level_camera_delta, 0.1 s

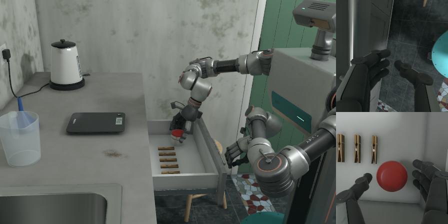R 80 686 1238, -37 92 -9, -23 0 97, 82, tips 0 -51 145, 23 49 147, 0 49 147, -23 53 147. L 305 740 1105, -49 86 14, 87 46 19, 8, tips 0 14 145, 23 -12 146, 0 -12 146, -23 -12 146. Base. Camera 736, 2 42 91, 100 -4 0

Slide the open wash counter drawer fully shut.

R499455501500500500501t500499500i500501500m500501500r500498500 L480500498500499500497t500498500i500501500m500501500r500501500
